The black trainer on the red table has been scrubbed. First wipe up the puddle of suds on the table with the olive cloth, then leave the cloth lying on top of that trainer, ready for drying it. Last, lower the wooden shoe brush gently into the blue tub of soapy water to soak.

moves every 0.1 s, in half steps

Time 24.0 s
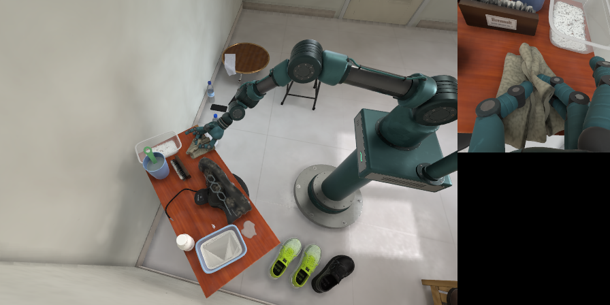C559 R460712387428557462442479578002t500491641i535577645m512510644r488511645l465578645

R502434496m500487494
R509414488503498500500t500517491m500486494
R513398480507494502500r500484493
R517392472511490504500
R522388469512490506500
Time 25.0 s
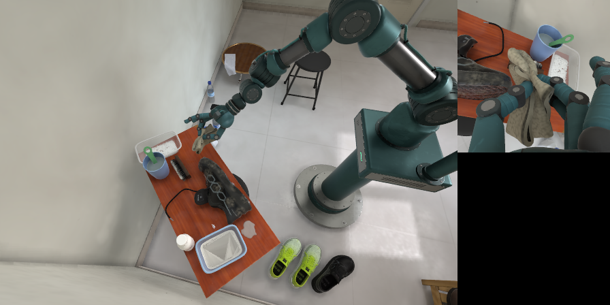C559 R473666369428557461435461565002t500491641i535577645m512510644r488511645l465578645

R548470431525476514500
R552480426529474516500
R557488420529476516500
R563494410529476516500
R566496405526474515500
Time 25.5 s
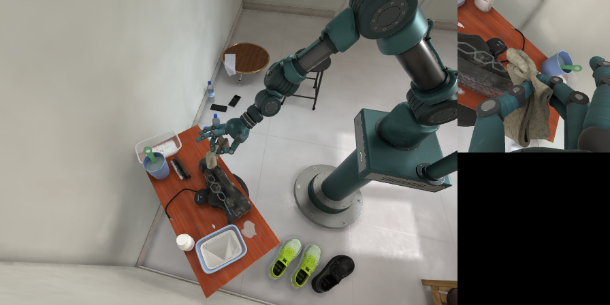C559 R487662348428557460430439538001t500491641i535577645m512509644r488511645l465578645

R568498404528474514500t500517491
R570500403528476514500
R570500400529476516500
R570502403528476517500
R570502403529474516500
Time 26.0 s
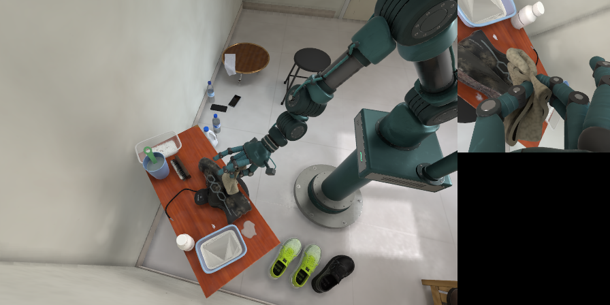C559 R504662323429558459435424506001t500491641i535577645m512509644r488511645l465578645

R564504412529474516500
R556504421529476516500
R552516426525480514500
R556526421517484510500
R557546422513488508500
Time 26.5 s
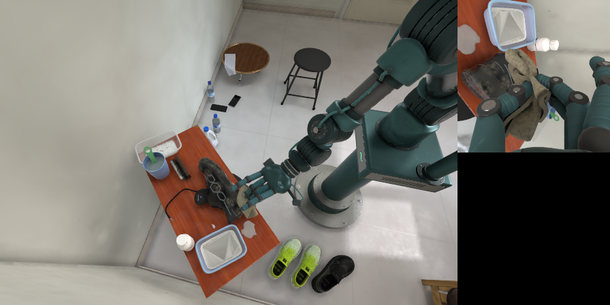C559 R518666303430558459445419479000t500492641i535577645m512509644r488511645l465578645

R552562429510490507500
R542566439509492506500
R532558453507494502500
R521538472504496502500
hold
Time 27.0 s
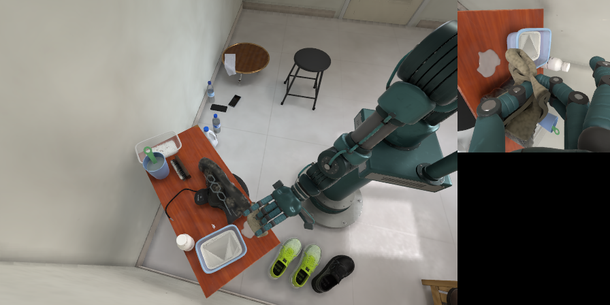C559 R527679291430558458450419470000t500492641i535577645m512509644r488511645l465578645

hold
hold
R500500500
hold
hold
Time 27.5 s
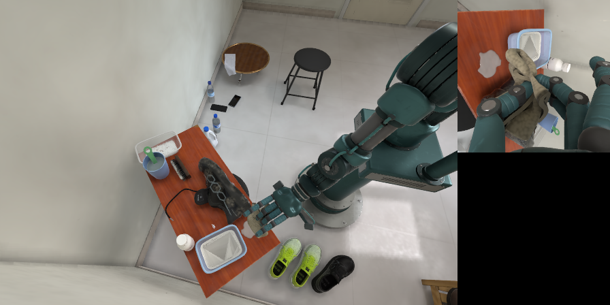C559 R527679291430558458450419470000t500492641i535577645m512509644r488511645l465578645

R498522501
R498546501
R498578504
R498594504500502500500
R498598504
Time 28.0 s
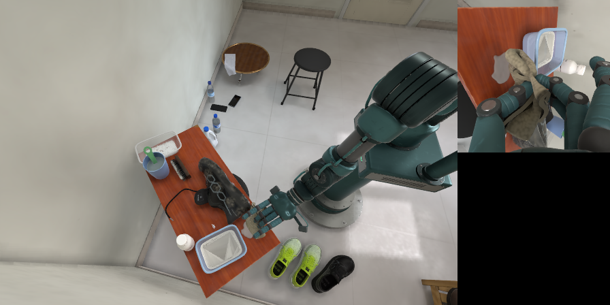C559 R526695291430558459449419471000t500492641i535577645m512509644r488511645l465578645

R498590501
R498574501
R502564499
R504542482
R506524465
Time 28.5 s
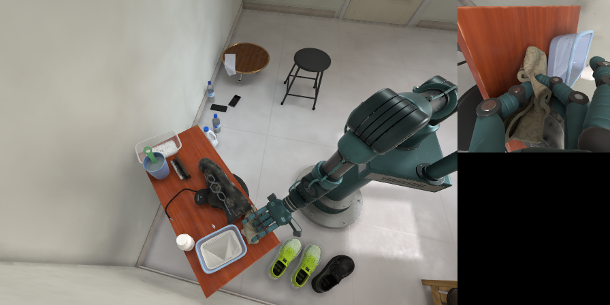C559 R527711289430558459449419471000t500492641i535577645m512509644r488511645l465578645

R498508451
R484502452
R467500462
R456500478
R453500500
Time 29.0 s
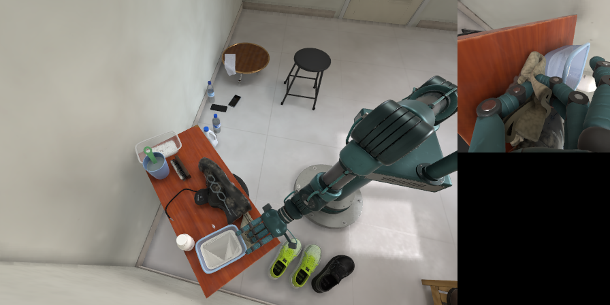C559 R520712281430558459449419471000t500492641i535577645m512509644r488511645l465578645

R457500520r500484493
R464500539
R473500548
R490500553
R507500552
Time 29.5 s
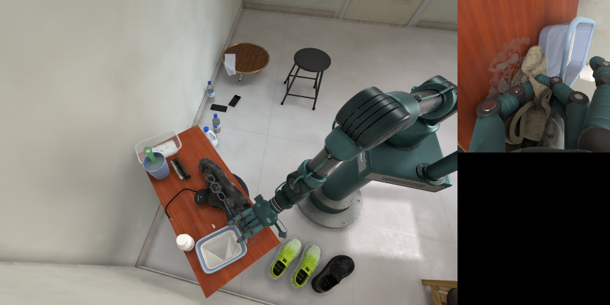C559 R514712291430558459450419471000t500492641i535577645m512509644r488512645l465578645

R527500540
R542500523
R545502496
R538502474
R526502455
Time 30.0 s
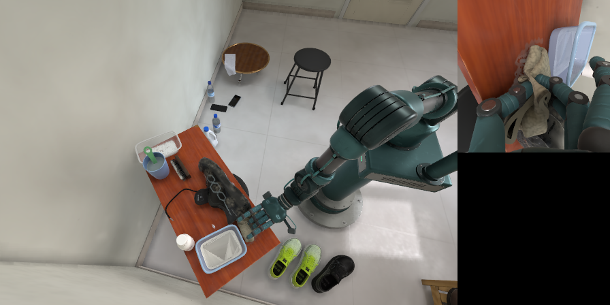C559 R523712292430558459450419471000t500492641i535577645m512509644r488512645l465578645

R514500449
R492500453
R472500466
R460500493
R463498518
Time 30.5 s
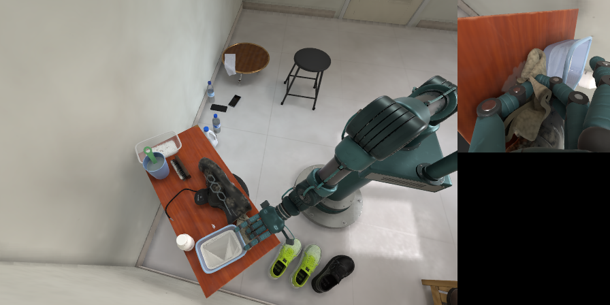C559 R518712285430559459449419471000t500492641i535577645m512509644r488512645l465578645

R476498541
R494500545
R516500538
R531500524
R524500512
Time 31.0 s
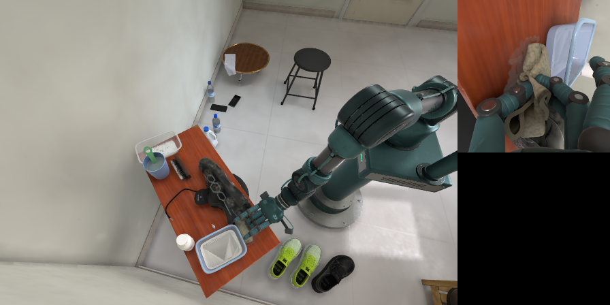C559 R520712293430558459449419471000t500492641i535577645m512509644r488512645l465578645

hold
hold
hold
hold
R518500491
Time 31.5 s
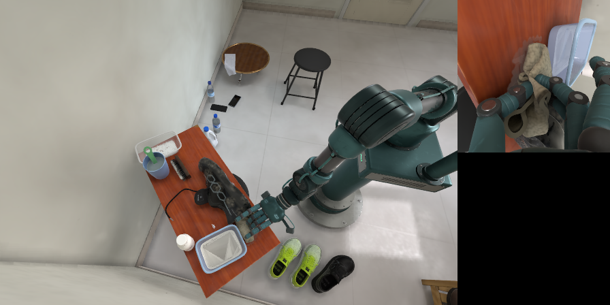C559 R521712293430558459449419471000t500492641i535577645m512509644r488512645l465578645

R536500481
R535500464
R518500454
R494500449
R475500456
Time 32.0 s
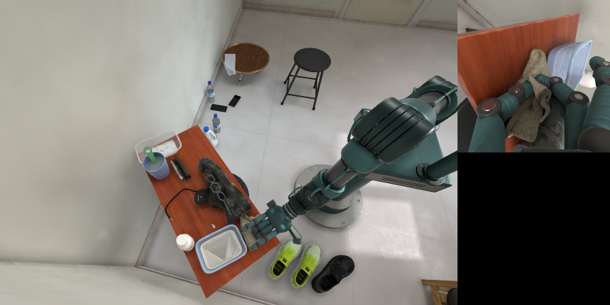C559 R525712283430558459449419471000t500492641i535577645m512509644r488512645l465578645

R457500472
R450500490
R453498518
R466498538
R478500551
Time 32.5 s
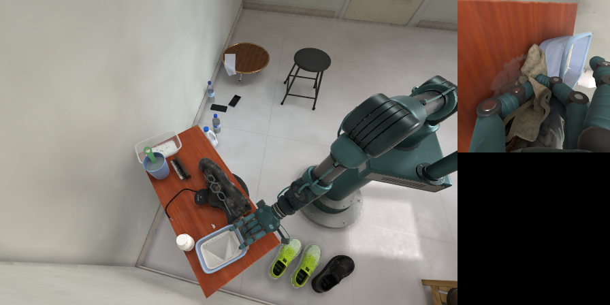C559 R515712286430558459449419471000t500492641i535577645m512509644r488512645l465578645

R492500553
R512500549
R529500538
R541500514
R541500492
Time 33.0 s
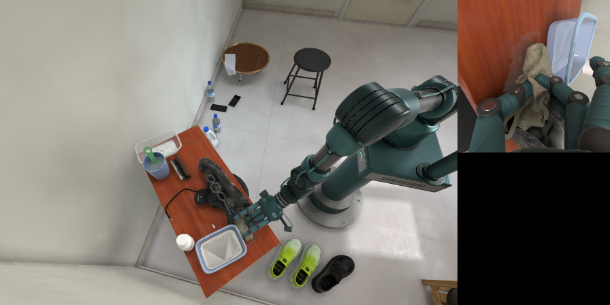C559 R520712294430558459450419471000t500492641i535577645m512509644r488512645l465578645

R523500470
R497502462
R471500464
R462500473
R472500506
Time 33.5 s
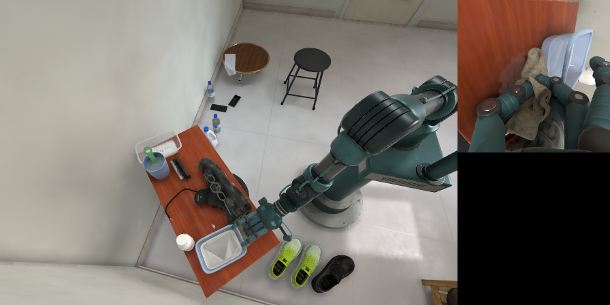C559 R517712287430558459449419471000t500492641i535577645m512509644r488512645l465578645

R491496532
R508472537
R518444521
R525414506
R529396498
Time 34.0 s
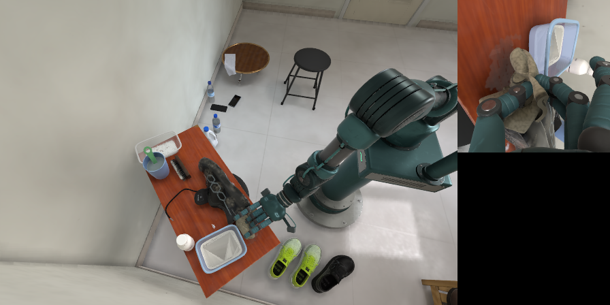C559 R520699292430558459450419471000t500492641i535577645m512509644r488512645l465578645

R530390497
R530396497t500517491
R523418498
R516442498
R509472498r500483493
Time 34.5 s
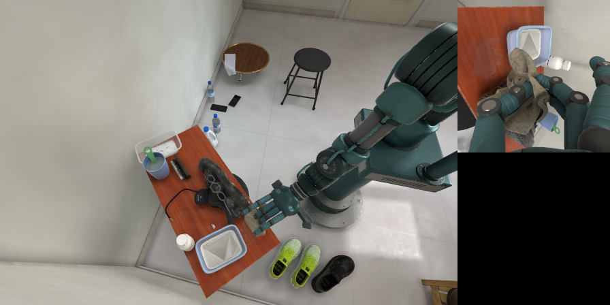C559 R526679292430558459450419471000t500492641i535577645m512509644r488512645l465578645

R503490498
hold
hold
Rm500486494
hold
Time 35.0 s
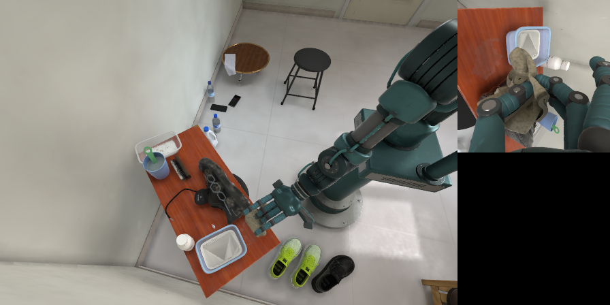C559 R526678292430558459449419471000t500492641i535577645m512509644r488511645l465578645

hold
hold
hold
hold
hold
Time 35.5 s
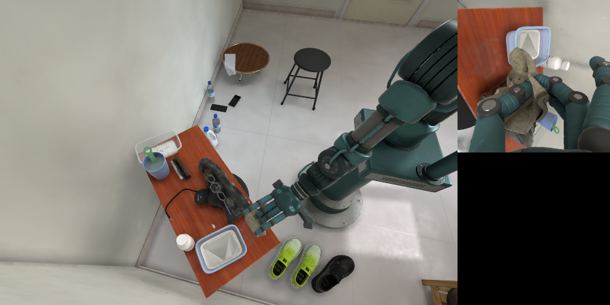C559 R526678292430558459449419471000t500492641i535577645m512509644r488511645l465578645

hold
R493490508495504496500
R486480515488510494500
R475466524480516490500
R470460530475520486500
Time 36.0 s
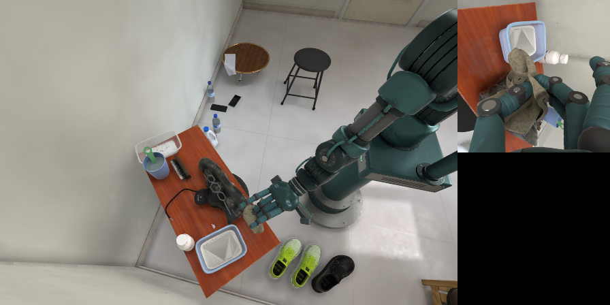C559 R523674295430558459444419483000t500492641i535577645m512509644r488511645l465578645

R462456536472524483500
R460462540472524483500
R455472544471524484500
R453484548471524484500
R450492547471524484500
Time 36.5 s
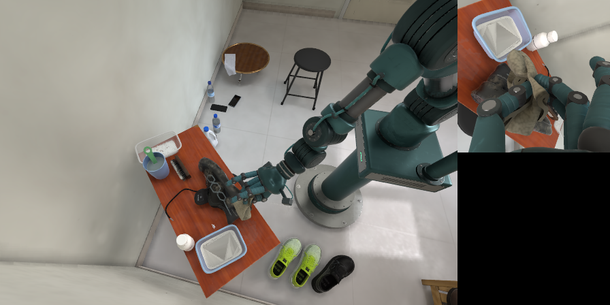C559 R512666306429557459433428516000t500492641i535577645m512508644r488511645l465578645

R452498549471524484500
R448504551471524484500
R448508554471524484500
R450512550471524484500
R457520542472524483500
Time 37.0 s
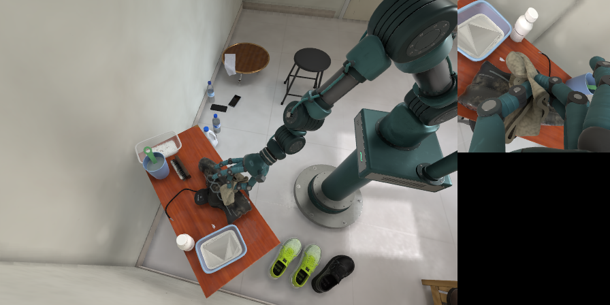C559 R500668319428557460431446547000t500492641i535577645m512508644r488511645l465578645

R462530536475522486500
R470540530480518490500
R481558522483514490500
R490568510484512492500t500517491
R497568502487512492500
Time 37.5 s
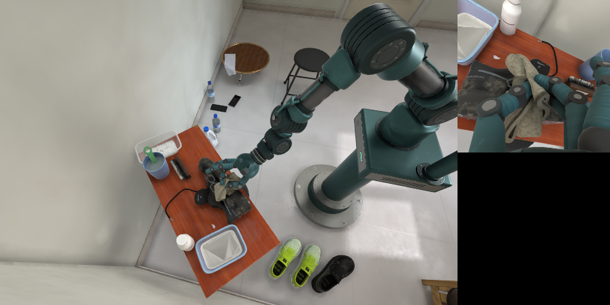C559 R494681324428557460434461565000t500492641i535577645m512508644r488512646l465578645

R500558500491510494500
R502534499495506496500r500482492
hold
R500502500
hold
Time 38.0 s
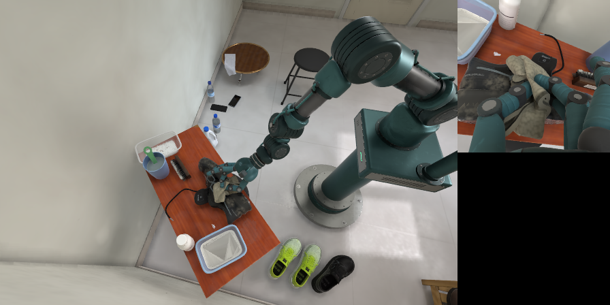C559 R494687324427557461436465568000t500492641i535577645m512508644r488512646l465578645

hold
hold
hold
hold
hold
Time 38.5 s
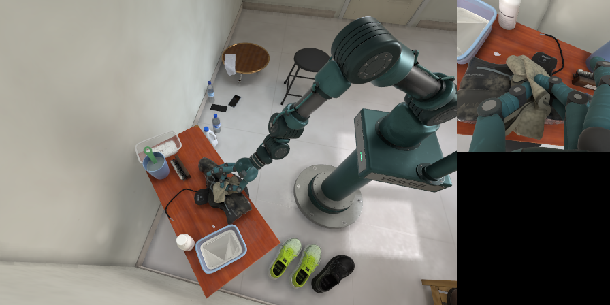C559 R494687324428557461436465568000t500492641i535577645m512508644r488512646l465578645

hold
hold
hold
hold
hold
